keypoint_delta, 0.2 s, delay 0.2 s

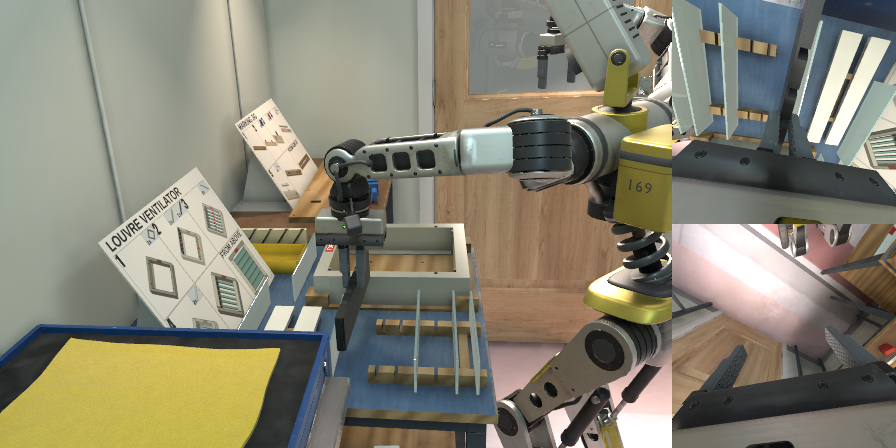R 564 263 1634, 0 100 0, -82 0 -58, 110. L 2 466 941, -1 100 0, -98 -1 20, 13. Base. Camera 609, -2 36 93, 100 6 0

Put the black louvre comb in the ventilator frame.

R500500500 L515489536515500502486500496 B500500500
